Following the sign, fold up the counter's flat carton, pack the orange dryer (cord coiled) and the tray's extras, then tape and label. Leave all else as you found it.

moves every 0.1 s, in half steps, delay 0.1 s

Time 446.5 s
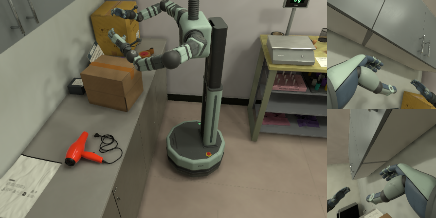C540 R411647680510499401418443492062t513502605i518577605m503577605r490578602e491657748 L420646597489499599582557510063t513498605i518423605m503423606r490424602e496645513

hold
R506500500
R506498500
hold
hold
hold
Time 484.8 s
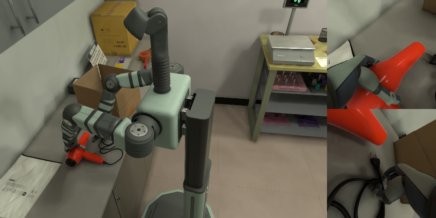C540 R391775512511599509445499584002t515528589i516547590m505538553r492536547e424668501 L358763482532591525593474475081t512516600i517417606m503409605r489409601e398657433

Li500495498
Lt500496502m500505500r500505500
Lt500496502m500504500r500505500
Lt500501500m500504500r500505500
Lm500505500r500505500
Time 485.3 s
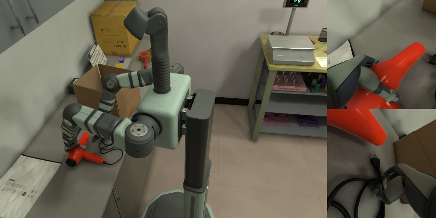C540 R391775511511599509445499584002t515528589i516547590m505538553r492536547e424668501 L358763482532591525593474475081t513513602i517416606m503417605r489417602e398657433

Lt500501499m500505500r500505500
Lm500505500r500505500
Lm500505500r500505500
Lm500505500r500505500
Lt500498501i500497499m499500500r500501500
Lt500475505i500510502m500505499r500502500
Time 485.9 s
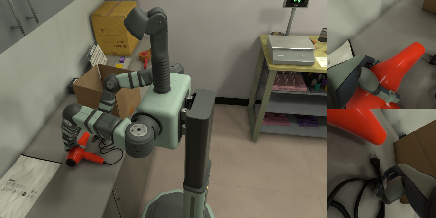C540 R391775512511599509445499584002t515528589i516547590m505538553r492536547e424668501 L358763482532591525593474475081t513515601i517416606m504424605r489423602e398657433

Lt501453502i500523502m500512498r500503500
Lt502441494i499531500m501518497r501508500
Lm501519497r501510500
Lt502440492i499532495m501524495r501512500
Lt501440492
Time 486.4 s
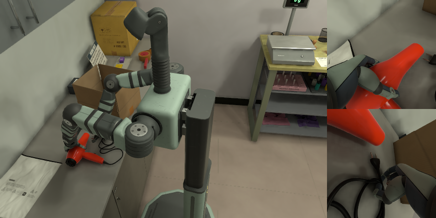C540 R391775511511599509445499584002t515528589i516547590m505538553r492536547e424668501 L358763482532591524593474475072t514507603i518422607m503424605r489424602e398657433

Li499528495
hold
hold
hold
hold
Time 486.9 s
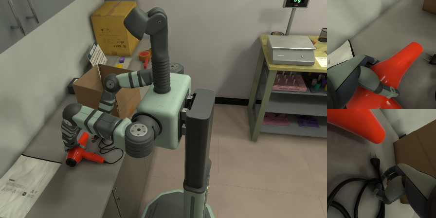C540 R391775511511599509445499584002t515528589i516547590m505538553r492536547e424668501 L358763482533591524593473475069t515506604i517425606m503424605r489423602e398657433

Lt499441492m501525495
hold
Lt498442492
hold
hold
Lt497442493
hold
hold
Lt496442493r502512500
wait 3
